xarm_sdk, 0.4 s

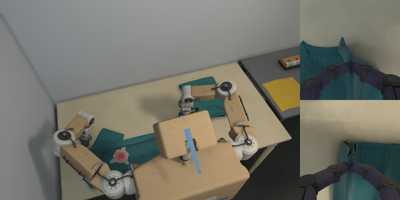R 402 -183 108, -3 0 -100, -100 0 3, 0, tips 0 -9 144, 0 7 143. L 411 442 109, -2 27 -96, 100 0 -2, 0, tips 0 9 144, 0 -6 143. Base. Camera -306 209 1409, 59 -15 -80, -28 -96 -3
right.set_servo_cartesian([402.4, -183.4, 107.7, 178.5, -0.1, -90.0])
right.set_gripper_position(0)
right.move_thumb(0.0, -9.4, 143.8)
right.move_index(0.0, 6.5, 143.3)
left.set_servo_cartesian([411.4, 442.0, 108.8, -178.7, -15.4, 89.4])
left.set_gripper_position(0)
left.move_thumb(0.0, 8.9, 144.0)
left.move_index(0.0, -6.0, 143.1)
base.move(0.0, 0.0, 0.0)

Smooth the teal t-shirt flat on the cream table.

right.set_servo_cartesian([392.3, -183.3, 115.2, 178.0, -0.2, -90.0])
right.move_thumb(0.0, 14.6, 129.7)
right.move_index(0.0, -26.3, 121.3)
left.set_servo_cartesian([400.6, 441.7, 116.7, -177.7, -15.3, 89.1])
left.move_thumb(0.0, -14.7, 130.1)
left.move_index(0.0, 25.9, 121.2)
base.move(0.2, 0.0, 0.0)
